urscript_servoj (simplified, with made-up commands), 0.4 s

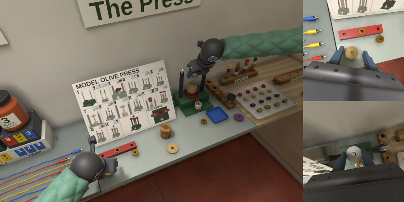R joints 122 38 -116 102 -95 65 65, 873 -152 179, 50 0 -87, 0 -100 0, 45. L joints 117 78 -115 131 78 -61 -147, 649 360 56, 47 -20 -86, -39 -92 0, 58. Torso joints 562. Base. Camera 238 300 725, 69 -24 -69, -38 -92 -6
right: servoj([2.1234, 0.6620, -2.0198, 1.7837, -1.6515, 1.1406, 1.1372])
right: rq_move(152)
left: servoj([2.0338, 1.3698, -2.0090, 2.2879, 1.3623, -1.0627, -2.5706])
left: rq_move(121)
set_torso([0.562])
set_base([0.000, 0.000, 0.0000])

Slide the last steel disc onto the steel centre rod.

right: servoj([2.0847, 0.6632, -2.0440, 1.8036, -1.7074, 1.1038, 1.1774])
right: rq_move(163)
set_base([0.000, 0.000, -0.0004])
